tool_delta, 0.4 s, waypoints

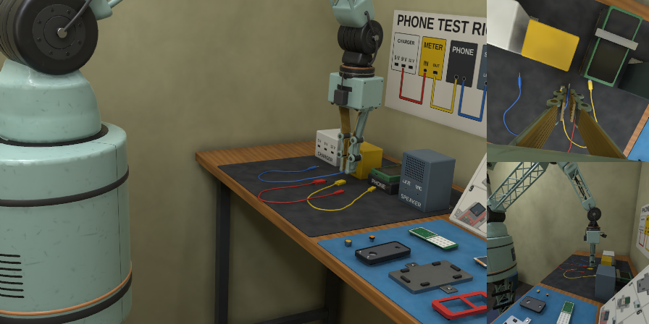R 295 463 1499, 0 100 1, 59 1 -81, 7. Base. Camera 523, 1 30 95, 100 -3 0

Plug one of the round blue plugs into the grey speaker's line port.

R486599499499500517493 B500500500
